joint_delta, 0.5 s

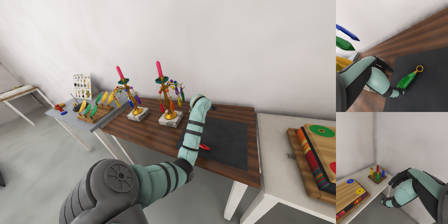R joints 91 120 -23 110 138 -115 126, 410 -401 480, 45 35 -82, 62 -78 0, 36, tips 12 15 105, 18 63 106, 4 64 106. L joints 49 10 28 97 12 -129 82, 567 428 46, 0 0 -100, -37 -93 0, 32, tips 13 -9 105, 13 -70 106, 6 -37 62. Torso joints 148. Base. Head 52 27. Camera 186 71 511, 42 70 -58, 76 -62 -20

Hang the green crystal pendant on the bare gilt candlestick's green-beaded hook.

Rt500500500 L470505475483501536521488t500492500i500508500m500500500 B500500500
